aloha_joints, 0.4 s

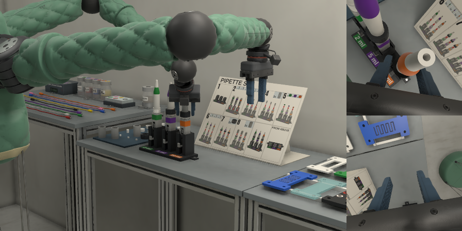R joints 123 70 -122 101 -80 87 -66, 731 -548 273, 0 0 -100, -100 -7 0, 46. L joints 112 -4 -120 91 87 -84 -43, 760 -183 172, 40 41 -82, 71 -70 0, 44. Torso joints 707. Camera -620 -1730 591, 64 74 -20, 76 -65 0
[1.947, -0.070, -2.099, 1.593, 1.516, -1.464, -0.746, 0.40, 2.151, 1.223, -2.133, 1.765, -1.395, 1.517, -1.160, 0.42, 0.707]

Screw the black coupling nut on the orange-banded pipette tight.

[1.864, -0.139, -2.083, 1.305, 1.876, -1.731, -0.245, 0.40, 2.152, 1.222, -2.133, 1.767, -1.395, 1.518, -1.159, 0.42, 0.707]
